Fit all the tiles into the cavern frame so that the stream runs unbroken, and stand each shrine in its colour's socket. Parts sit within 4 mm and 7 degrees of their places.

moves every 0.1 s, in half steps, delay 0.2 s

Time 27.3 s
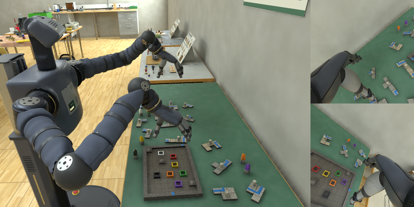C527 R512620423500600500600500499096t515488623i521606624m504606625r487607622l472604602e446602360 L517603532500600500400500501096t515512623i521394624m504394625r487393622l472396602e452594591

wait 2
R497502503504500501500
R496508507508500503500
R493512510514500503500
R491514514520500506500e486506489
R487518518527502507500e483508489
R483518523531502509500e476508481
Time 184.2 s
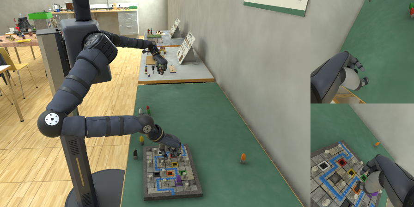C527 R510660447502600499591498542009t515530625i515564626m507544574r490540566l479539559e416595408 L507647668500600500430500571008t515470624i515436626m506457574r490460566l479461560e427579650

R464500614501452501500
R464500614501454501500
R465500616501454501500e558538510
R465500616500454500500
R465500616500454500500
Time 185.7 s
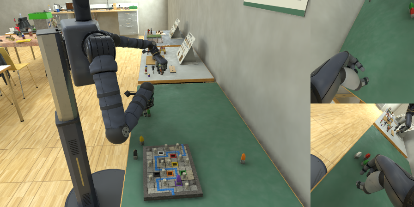C527 R481661540501600500485500599009t515530625i515564626m507544574r490540566l479539559e461629443 L507647668500600500430500571008t515470624i515436626m506457574r490460566l479461560e427579650

R474504582500466500500e533502585
R481510555500478500500e535494553
R493516527501490501500e527492521
R499514510503496500500e513496501
hold
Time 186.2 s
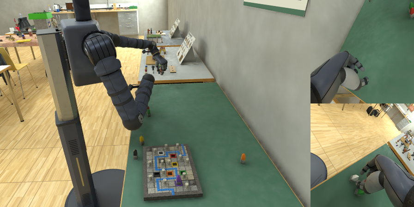C527 R473663565501600499452501588009t515530625i515564626m507544574r490540566l479539559e474631470 L507647668500600500430500571008t515470624i515436626m506457574r490460566l479461560e427579650

hold
hold
R500526500
R501548501
R501536499
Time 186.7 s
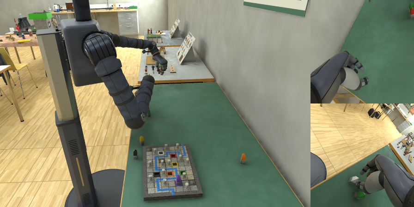C527 R473664566501600500451500587009t515530625i515564626m507544574r490540566l479539559e474631469 L507647668500600500430500571008t515470624i515436626m506457574r490460566l479461560e427579650

R500512500501502501500
hold
hold
R500500500t500505500i501493500
R500502500t500506500
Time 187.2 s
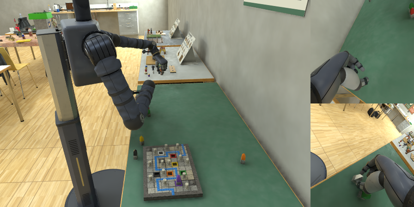C527 R473671566500600500452500588009t515530625i515564626m507544574r490540566l479539559e473631469 L507647668500600500430500571008t515470624i515436626m506457574r490460566l479461560e427579650

Ri501492500
R499502499t500501499i500496499
Rt501507498i501491497m500500499r500500499l500500499
Rt502514495i503485494m500500497r500500497l500500497
Rt502519494i503482493
